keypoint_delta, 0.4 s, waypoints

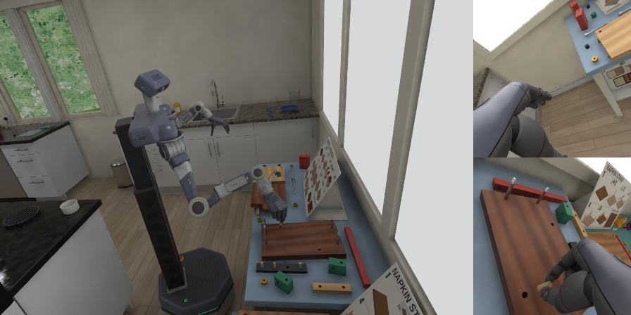R 96 800 960, 0 100 -2, 60 -1 -80, 0, tips 15 35 124, 16 55 126, 7 45 64, -10 42 57, -21 41 52. L -204 642 1763, 0 100 0, -99 0 -11, 96, tips 15 12 123, 21 -106 124, 4 -106 125, -13 -107 122, -28 -104 102. Base. Camera 887, -6 43 90, 99 13 0

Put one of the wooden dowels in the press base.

R501518516498500505503500498t501508498i501492498m500499500r500500500l501500500 L500500500
